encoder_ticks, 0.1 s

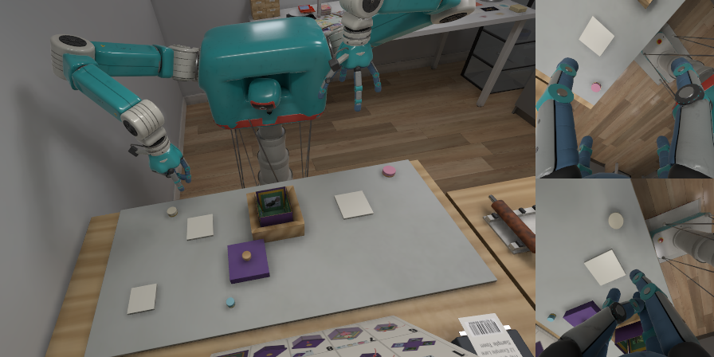R joints 111 73 -106 108 115 -71 -66, 437 -279 161, -3 6 -100, -41 91 6, 0, tips 0 21 112, 18 0 131, 0 25 130, -17 0 131. L joints 116 70 -74 114 -54 98 -18, 350 204 327, 0 0 -100, 0 -100 0, 126, tips 0 73 123, 73 0 123, 0 -73 123, -73 0 123. Torso joints 401. Base. Camera 1018 -21 729, -70 -1 -72, 7 99 -9
3313,2876,837,3282,3351,1236,1300,0,0,21,112,18,0,131,0,25,130,-17,0,131,3368,2842,1207,3340,1428,3168,1844,126,0,73,123,73,0,123,0,-73,123,-73,0,123,401,0,0,2048

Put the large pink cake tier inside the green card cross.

3315,2876,837,3284,3351,1235,1303,0,0,23,110,18,0,130,0,22,130,-17,0,131,3368,2845,1208,3343,1429,3167,1844,126,0,73,123,73,0,123,0,-73,123,-73,0,123,401,-1,1,2030
